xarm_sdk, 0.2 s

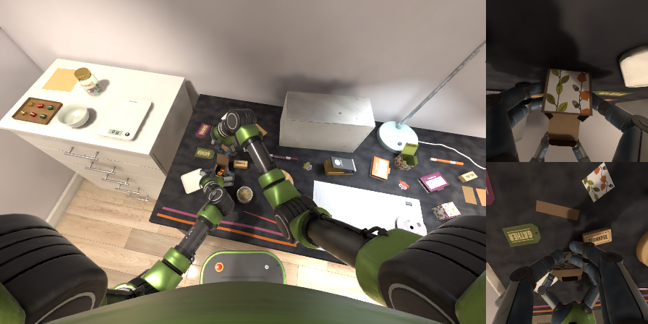R 564 75 94, 0 0 -100, -28 -96 0, 8, tips 0 -13 146, 12 12 147, -12 12 147. L 498 94 26, 71 -21 -67, 29 96 0, 49, tips 0 34 132, 12 -33 133, -12 -32 133. Base. Head 0 62. Camera 98 1 874, 47 0 -88, 0 -100 0
right.set_servo_cartesian([563.7, 74.7, 93.5, 180.0, -0.1, -16.1])
right.set_gripper_position(55)
right.move_thumb(0.0, -13.2, 145.6)
right.move_index(11.5, 12.4, 146.9)
right.move_middle(-11.5, 11.8, 146.7)
left.set_servo_cartesian([498.1, 94.2, 25.6, -179.8, 48.0, 163.6])
left.set_gripper_position(331)
left.move_thumb(0.0, 33.6, 132.5)
left.move_index(11.5, -32.6, 132.9)
left.move_middle(-11.5, -32.5, 133.0)
base.move(0.0, 0.0, 0.0)
head.move(0.0, 61.9)

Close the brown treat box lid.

right.set_servo_cartesian([534.5, 83.1, 94.9, 180.0, -0.1, -16.1])
right.set_gripper_position(61)
right.move_thumb(0.0, -13.5, 145.7)
right.move_index(11.5, 12.7, 147.0)
right.move_middle(-11.5, 11.5, 146.7)
left.set_servo_cartesian([498.2, 94.2, 25.7, -179.8, 48.0, 163.6])
left.set_gripper_position(232)
left.move_thumb(0.0, 28.0, 130.8)
left.move_index(11.5, -28.3, 131.6)
left.move_middle(-11.5, -28.2, 131.7)
base.move(-0.1, 0.1, 0.0)
